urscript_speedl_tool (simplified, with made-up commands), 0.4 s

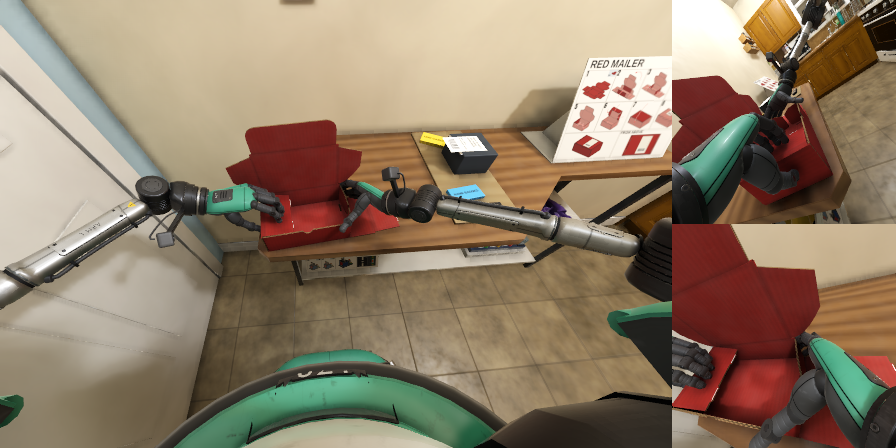R 8 456 379, -81 57 -14, -11 9 99, 96, tips 24 -34 110, 20 126 111, 4 125 113, -13 121 113, -29 116 93. L -163 444 323, 47 88 10, -85 48 -20, 46, tips 15 -17 124, 21 -76 125, 4 -81 125, -13 -75 122, -27 -77 109. Base. Head -6 49. Camera 1327, 1 81 59, 100 -1 0

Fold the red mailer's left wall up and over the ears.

right: speedl(in_tool([0.000, 0.000, 0.000, 0.00, 0.00, 0.00]), a=5)
right: rq_move(0)
right: set_thumb([0.000, 0.000, 0.000])
right: set_index([0.000, 0.000, 0.000])
right: set_middle([0.000, 0.000, 0.000])
right: set_ring([0.000, 0.000, 0.000])
right: set_little([0.000, 0.000, 0.000])
left: speedl(in_tool([0.000, 0.015, 0.032, -0.68, -0.02, 0.00]), a=5)
left: rq_move(195)
left: set_thumb([0.001, -0.004, 0.000])
left: set_index([0.000, 0.007, 0.000])
left: set_middle([0.000, 0.006, 0.000])
left: set_ring([0.000, 0.000, 0.000])
left: set_little([0.000, 0.007, 0.000])
set_base([0.000, 0.000, 0.000])
set_head([0.00, 0.00])
